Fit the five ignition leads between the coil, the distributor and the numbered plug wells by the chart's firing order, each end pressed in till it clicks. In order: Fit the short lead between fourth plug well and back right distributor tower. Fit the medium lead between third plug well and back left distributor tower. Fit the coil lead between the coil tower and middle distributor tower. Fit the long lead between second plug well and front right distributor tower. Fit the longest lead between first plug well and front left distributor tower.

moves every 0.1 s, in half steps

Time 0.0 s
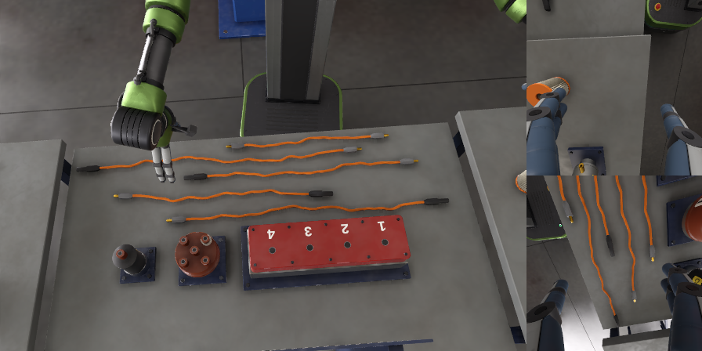C565 R441709365500600500493500400126t500425646i512574647m488574647e456623427 L668709390500600500507500600126t500575645i512426647m488426647e616634441

R498498504t500501500i500499500m500499500 L498498504t500499500i500501500m500501500
R496508509t500509500i500491500m500491500 L484506505t500491500i500509500m500509500
R491524520498500501500t500512500i500488500m500488500 L461522506497502499500t500488500i500512500m500512500
R487542535t500511500i500489500m500489500 L431538511496502498500t500489500i500511500m500511500
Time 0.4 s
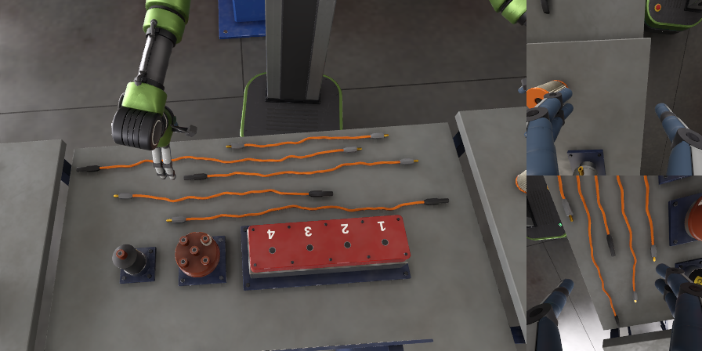C565 R440710366500600500493500400115t500433646i512565647m488565647e456623428 L666710391500600500507500600116t500567646i512434647m488434647e615635441

R483556551497502502500t500510499i500490499m500490499 L404550514493504497500t500489500i500511500m500511500
R480558562t500511500i500489500m500489500 L384554519493504497500t500489500i500511500m500511500
R481558571498502504500t500511500i500489500m500489500 L376556522493504497500t500489500i500511500m500511500
R483552577498502504500t500512500i500488500m500488500 L371552525493502497500t500489500i500511500m500511500
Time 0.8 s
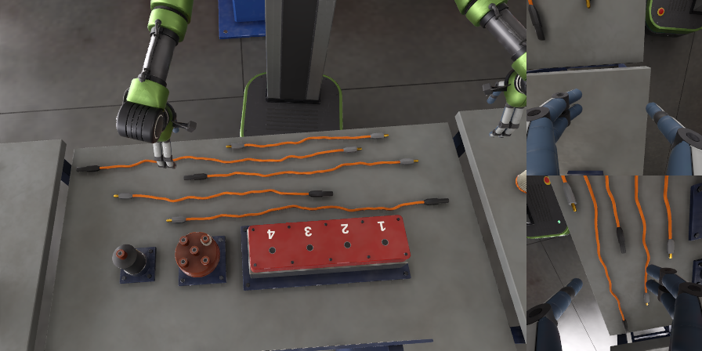C565 R438719374499600499492499400089t500446646i512552647m488552647e456631435 L650719392502600497510503599090t500554646i512447647m488447647e604643449

R485550581498502504500t500511500i500489500m500489500 L370550526493502497500t500489500i500511500m500511500
R486546582498502504500t500511500i500489500m500489500 L370546526493502497500t500489500i500511500m500511500
R487542584498502504500t500511500i500488500m500488500 L369542529493504497500t500489500i500511500m500511500
R488538586498502504500t500512500i500488500m500488500 L367538530t500489500i500512500m500512500
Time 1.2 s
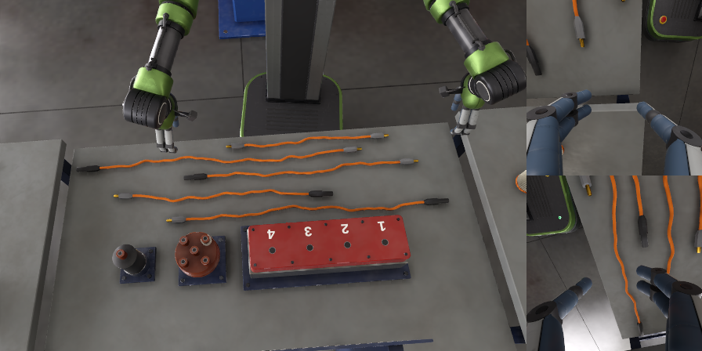C565 R435728388496600497491497400058t500462646i512537647m488537647e458640448 L626728397504600493511506599060t500539646i512462647m488462647e593649460

R489534587498504504500t500512500i500488500m500488500 L366534531494502499500t500488500i500512500m500512500
R489532587t500512500i500488500m500488500 L366530531494502499500t500488500i500512500m500512500
R491528589499504503500t500502499i500498499m500498499 L367528533t500494500i500505500m500505500
R492524591499502503500t500510497i500492498m500492498 L367524533496502500500t500490497i500508498m500508498
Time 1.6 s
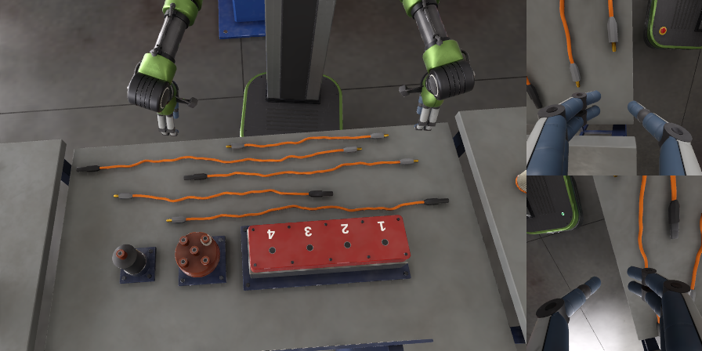C565 R433732400495600497489496401037t500472646i512526647m488526647e460647462 L607732400505599491512509599038t500528646i512473647m488473647e585652470

R494520591500502504500t500505500i500495500m500495500 L366524536496502500500t500495500i500505500m500505500
R495518593500502504500t500504501i500496501m500496501 L366520536497502499500t500492498i500506499m500506499
R495518593500504504500t500501500i500499500m500499500 L366518536t500483494i500514496m500514496
R495518593t500513495i500489497m500489497 L367516537502502499500t500496499i500503499m500503499
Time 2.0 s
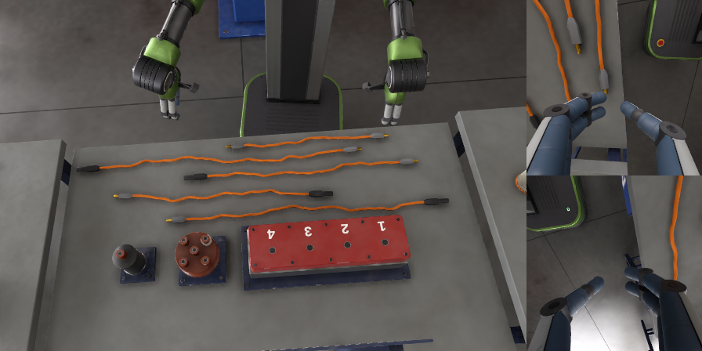C565 R432736416493600497487496401027t500478645i512522646m488522646e464651475 L583736406507599489513510599012t500513642i512484644m488484644e581653477

R495520589499504503500t500501500i500499500m500499500 L373516539504502500500t500505502i500498501m500498501
R496520579t500506499i500495499m500495499 L387520539506502498500
R497522566498502504500t500494503i500504502m500504502 L407524533509502499500
R500516545i500503501m500503501 L437520524
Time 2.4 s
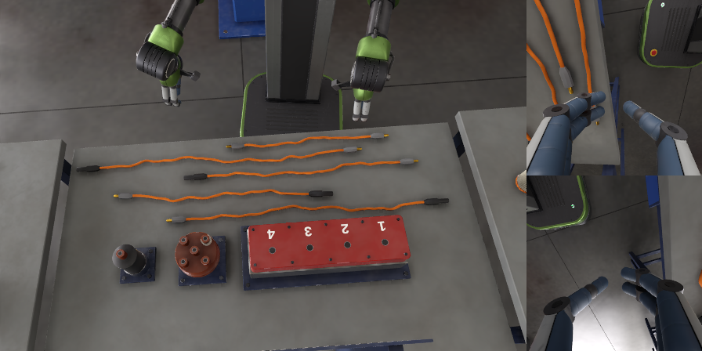C565 R431740429491600496486495401020t500481645i512519646m488519646e467653486 L565739412508599492515507599025t500521645i512480646m488480646e579653478

R502510525
hold
R500500504t500499500 L497502502
hold
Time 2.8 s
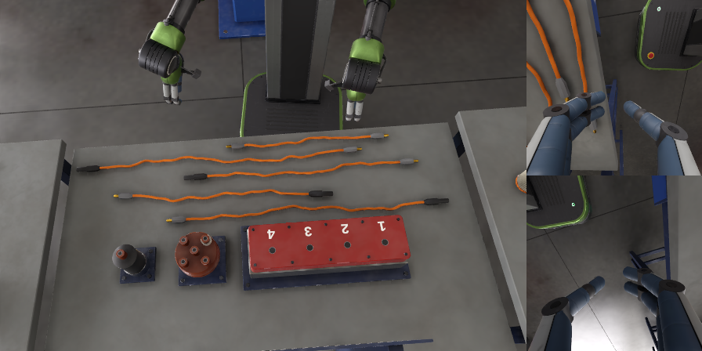C565 R431741430491599496486494401025t500478646i512521647m488521647e468653489 L562740413508599493515505599025t500522645i512479646m488479646e578653477

hold
hold
L501498502
hold
R502498503
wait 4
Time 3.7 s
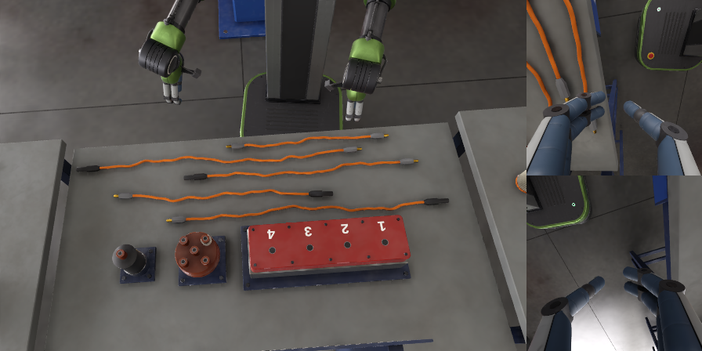C565 R431740431491599496486495401026t500478646i512521647m488521647e468653489 L562740413508599493515505599025t500522645i512479646m488479646e578653477

B506496502
B515490504
B525484507
R494504494 B533478509
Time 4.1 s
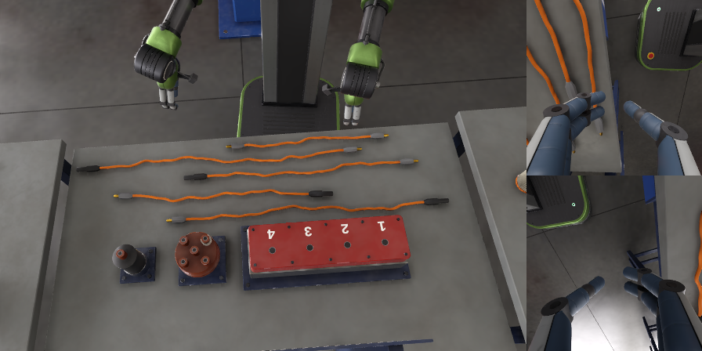C565 R428740423490599495488494401026t500478646i512521647m488521647e465653483 L559740408507599493513506599025t500522645i512479646m488479646e575653472

B541473512
B548469514
B553466515
B556464515
